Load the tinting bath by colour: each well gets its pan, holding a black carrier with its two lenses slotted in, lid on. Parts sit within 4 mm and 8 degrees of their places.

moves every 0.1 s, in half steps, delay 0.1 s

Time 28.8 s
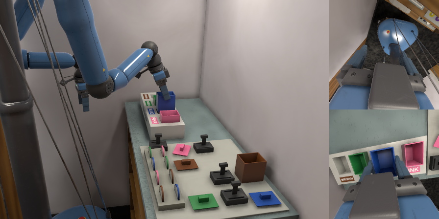C523 R503617565534594506517500402059e441581496 L401639580500600500543500410094e328564551

R500512500
R500510500
R500508500
hold
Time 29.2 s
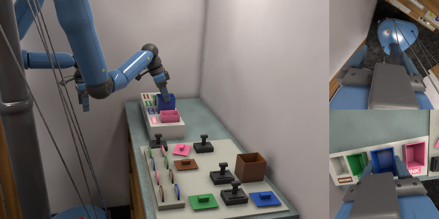C523 R503620565534594506518500402059e441581495 L401639580500600500543500410094e328564551

R498500499
hold
hold
R500508500
R500520500
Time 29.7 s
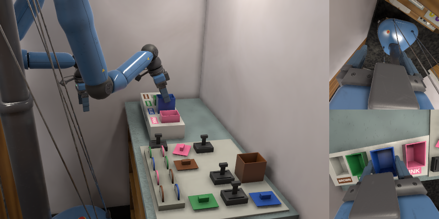C523 R503620565534594506518500402059e441581495 L401639580500600500543500410094e328564551

R500530500
R500534500
R500532500
R498526499
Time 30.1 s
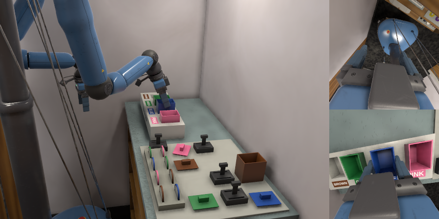C523 R503627565534594506518500402059e440582495 L401639580500600500543500410094e328564551

R498518499
R500508500501500498517
R500502500
hold
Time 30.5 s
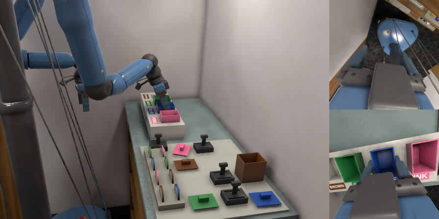C523 R503630565534594506518500402059e440582494 L401639580500600500543500410094e328564551

hold
hold
hold
R500496500
R500480500
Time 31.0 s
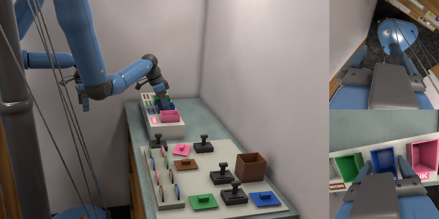C523 R503630565534594506518500402076e440582494 L401639580500600500543500410094e328564551

R500462500
R500458500
R502468496499500502504
R510484485
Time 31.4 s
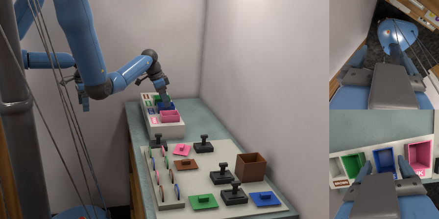C523 R503624565534594507518500402076e440582494 L401639580500600500543500410094e328564551

R523496466
R543502437
R560502411
R569502396
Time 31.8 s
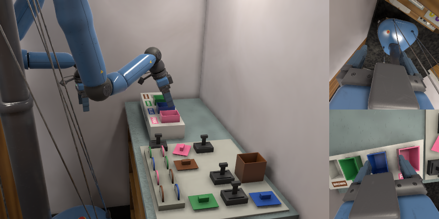C523 R508622557533594506518500402080e440582491 L401639580500600500543500410094e328564551

R574502391
R574504391
R573504393
R573504393
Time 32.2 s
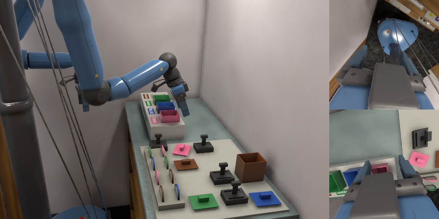C523 R524623534533594507518501402080e441583484 L401639580500600500543500410094e328564551

R573502393
R574502391
R575502389498498499500
R574504391
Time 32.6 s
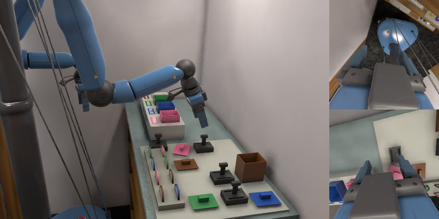C523 R540624510533594507518501402080e446583481 L401639580500600500543500410094e328564551

R573502393
R574502391
R576502392
R575502394
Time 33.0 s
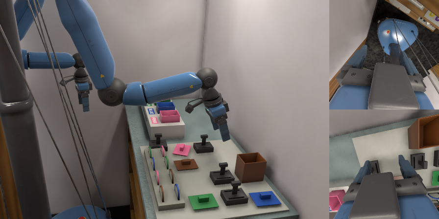C523 R556624486533594507519500402080e457580477 L401639580500600500543500410094e328564551

R572502395
R561502409
R546502431
R525504461
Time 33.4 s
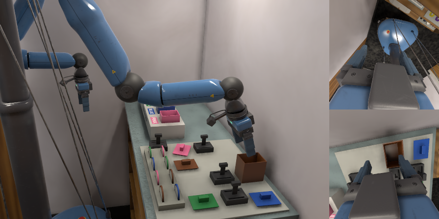C523 R571625463533594507519500402080e473573469 L401639580500600500543500410094e328564551

R510508487
hold
R499502502
R500500500501500498500
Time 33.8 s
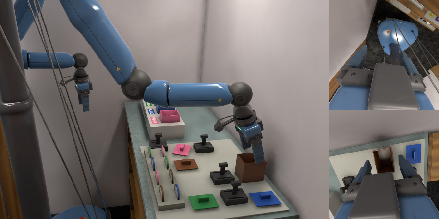C523 R575627458533594506519500402080e477570467 L401639580500600500543500410094e328564551

R500500500
hold
R500502500
R499512502499500502500
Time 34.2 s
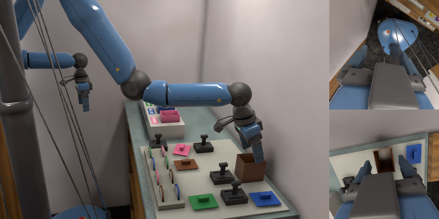C523 R575627458534594507519500402080e476570467 L401639580500600500543500410094e328564551

R499520502
R499526502
R500526500
R500520500
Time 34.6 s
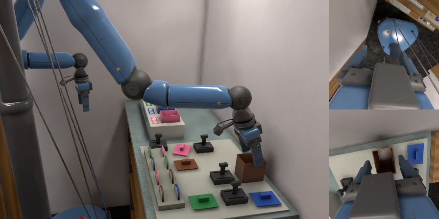C523 R575631458533594506519500402080e477570467 L401639580500600500543500410094e328564551

R500512500500500500460
R500506500500500500460
R500500500500500500460
hold
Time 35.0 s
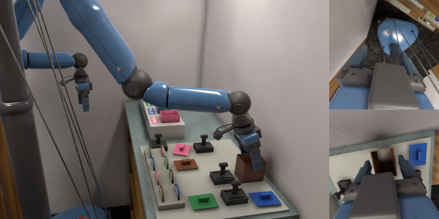C523 R575634458533594506519500402080e477570467 L401639580500600500543500410094e328564551

R500498500500500500460
R500500500500500500460
R500496500500500500490
R498478499500500500490
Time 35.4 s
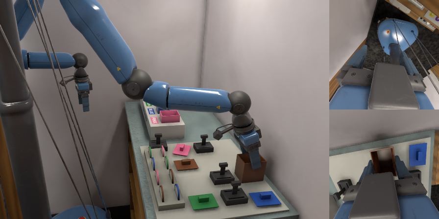C523 R575634458533594507519500402059e477570467 L401639580500600500543500410094e328564551

R498456504500500500490
R491430518
R480408537
R463400569
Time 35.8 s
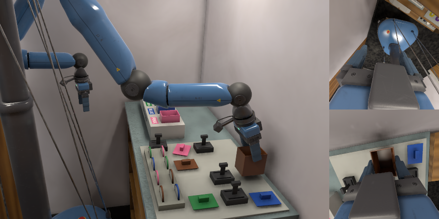C523 R574625460533594507519500402059e476571468 L401639580500600500543500410094e328564551

R449406598
R441428614
R439454619500500500500
R438480621
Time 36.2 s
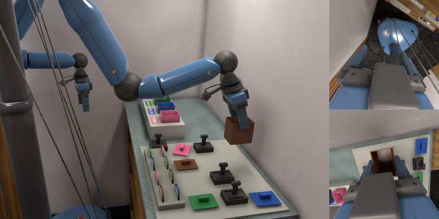C523 R564605479534594506519500402059e469575475 L401639580500600500543500410094e328564551

R436496620
R436502620
R438504621
R439504619
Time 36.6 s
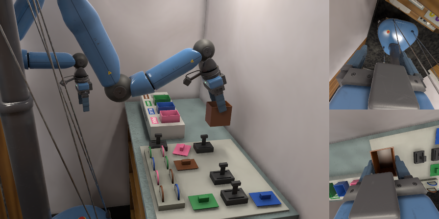C523 R550603505534594506519499402059e459579483 L401639580500600500543500410094e328564551

R437502618502502501500
R439502619
R439502619
R439502619
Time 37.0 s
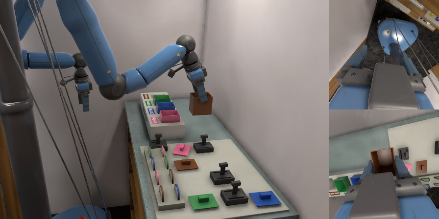C523 R537604531534594506518500402059e454580490 L401639580500600500543500410094e328564551

R439502619
R437502618
R438502617
R440502618
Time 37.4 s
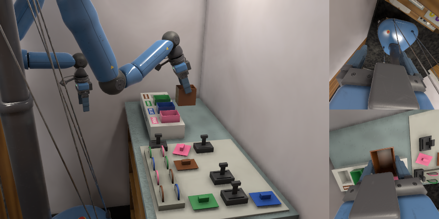C523 R523605558534594506518500402059e452578500 L401639580500600500543500410094e328564551

R439502619
R439502619
R437502618
R438506617
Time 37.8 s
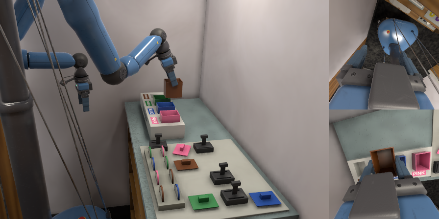C523 R510605584534594506518500402059e451572514 L401639580500600500543500410094e328564551

R441514614
R449530598
R460542574
R478540541
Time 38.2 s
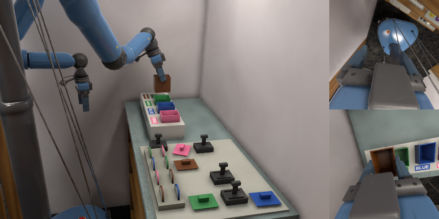C523 R497609609534594506518500402059e449562531 L401639580500600500543500410094e328564551

R493528514
R502514501
hold
hold
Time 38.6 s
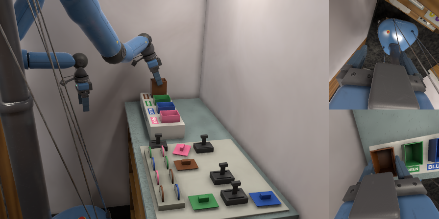C523 R493616614533594506518500402059e448559535 L401639580500600500543500410094e328564551

hold
R500500500
R501504498498502499500
R501506498
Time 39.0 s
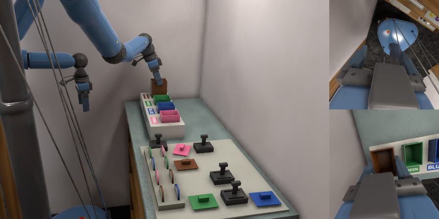C523 R494616614533594506518500402059e448559535 L401639580500600500543500410094e328564551

R501508498
R500508500
R500510500
R500510500
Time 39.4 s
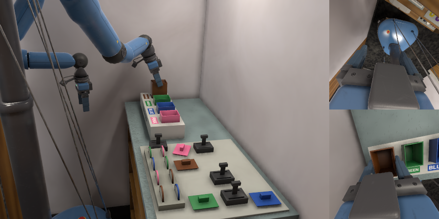C523 R494618614534594505517499401059e448559535 L401639580500600500543500410094e328564551

R498510499
hold
hold
R500500500
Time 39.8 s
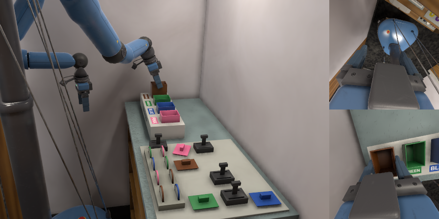C523 R494620614534594505517499401059e448559535 L401639580500600500543500410094e328564551

R500508500
R500518500
R500528500
R500534500
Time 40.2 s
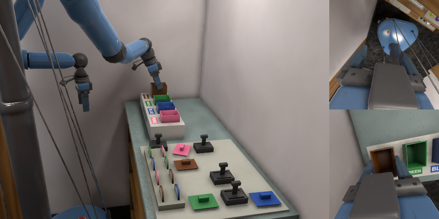C523 R494622614534594505517499401059e448558536 L401639580500600500543500410094e328564551

R500532500
R501526498
R501516498
R500510500500500500517
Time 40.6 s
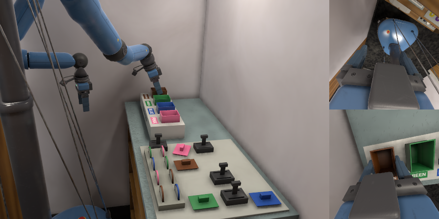C523 R494629614534594505517499401059e449557537 L401639580500600500543500410094e328564551

hold
hold
hold
hold
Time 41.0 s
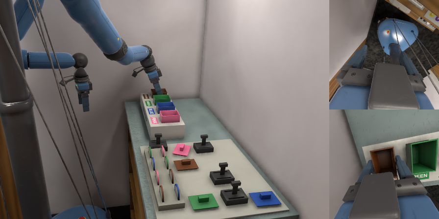C523 R494631614534594505517499401072e449556538 L401639580500600500543500410094e328564551

hold
R500496500
R498478499
R498460499
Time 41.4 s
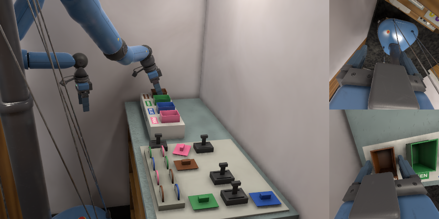C523 R494630614534594505517499401076e449556538 L401639580500600500543500410094e328564551

R500460500
R500470496500502500460
R501484479500506500460
R505494458500512500460
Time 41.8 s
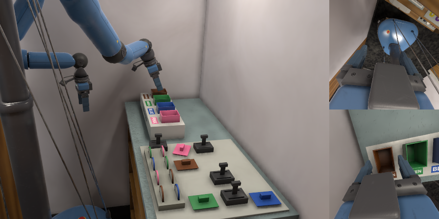C523 R494622613534594505516500401076e448558535 L401639580500600500543500410094e328564551

R507500424499520502500
R508500391499530502500
R508502371499536502460
R509502365499536502472
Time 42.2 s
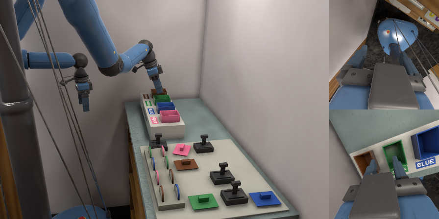C523 R495622595533594499498500400041e447568523 L401639580500600500543500410094e328564551

R509502365499538502500
R510502367499538502500
R510502367499538502500
R509502365499538502500
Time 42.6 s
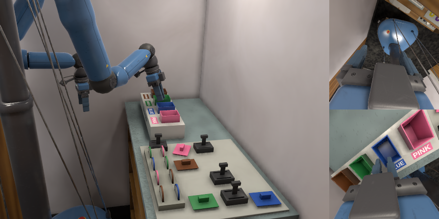C523 R497622565530595491471500404020e443579503 L401639580500600500543500410094e328564551

R509502365499538502500
R510502363499538502500
R509502365499538502500
R511500366499538502500
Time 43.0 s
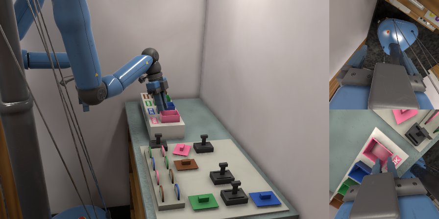C523 R499622535525596484445500416020e437584486 L401639580500600500543500410094e328564551

R511500366500538500500
R509502365500538500500
R509502365499538502500
R511502366499538502500
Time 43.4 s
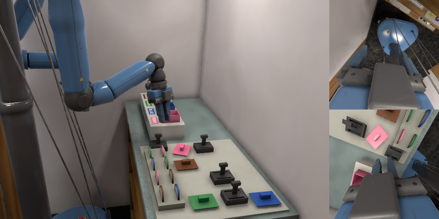C523 R501622506518596479424500435020e428585475 L401639580500600500543500410094e328564551

R511502366500538500500
R511504366500538500500
R510516363500538500500
R510530367500536500500
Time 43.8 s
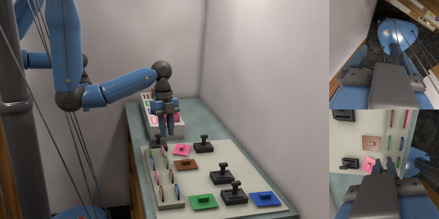C523 R503623477511597476409500459020e421584473 L401639580500600500543500410094e328564551

R509548387500530500500
R508558413500524500500
R504548449498514499500
R503532479498506499500
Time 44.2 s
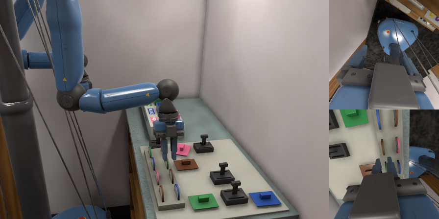C523 R505634455505597476402500479020e422584475 L401639580500600500543500410094e328564551

R501516494
R501504498
hold
hold
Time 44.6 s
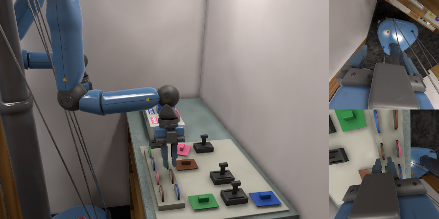C523 R505637453505597475402500481020e422584475 L401639580500600500543500410094e328564551

R501512498
R502522496497498501500
R501526498
R502526501500500500500
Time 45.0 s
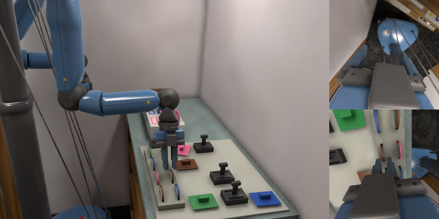C523 R505640453505596474402499480020e423584475 L401639580500600500543500410094e328564551

R500518500
R500510500500500500480
R500506500
R500502500
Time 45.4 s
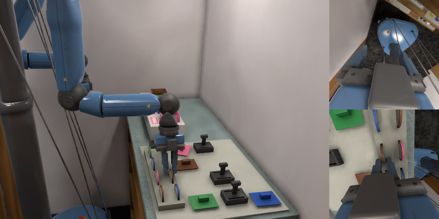C523 R505644453504596474402499480020e423584475 L401639580500600500543500410094e328564551

hold
hold
hold
R500496500
R500478500
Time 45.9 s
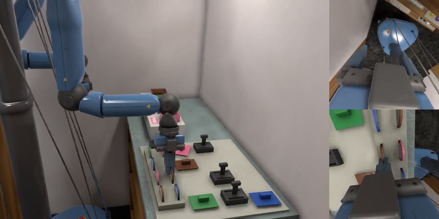C523 R505644453505596474402499480003e423584475 L401639580500600500543500410094e328564551

R500458500
R500440500
R499434502500498500500
R493456514500488500500
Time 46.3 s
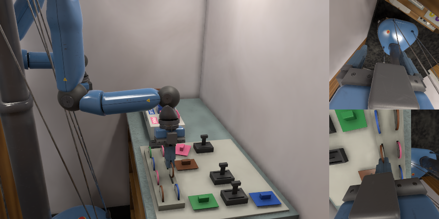C523 R505635453505596474402499480003e423584475 L401639580500600500543500410094e328564551

R485480533500474500500
R469490561500450500500
R459490587500430500500
R453490599502420501500
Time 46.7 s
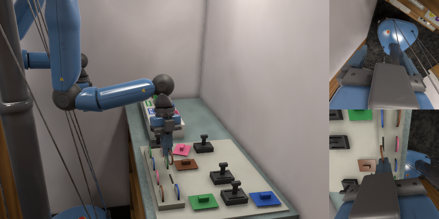C523 R502629460510596476409499459003e416584475 L401639580500600500543500410094e328564551

R449490602502414501500
R450490605503412499500
R450490605503414499500
R452490601502416501500
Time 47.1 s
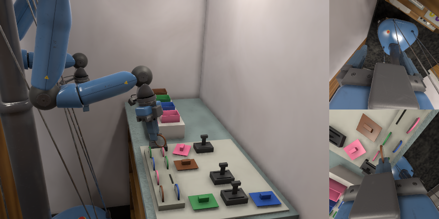C523 R491626483523596486451499413003e402580467 L401639580500600500543500410094e328564551

R457492595502422501500
R474506574502440501500
R490524549502462501500
R508542526502482501500
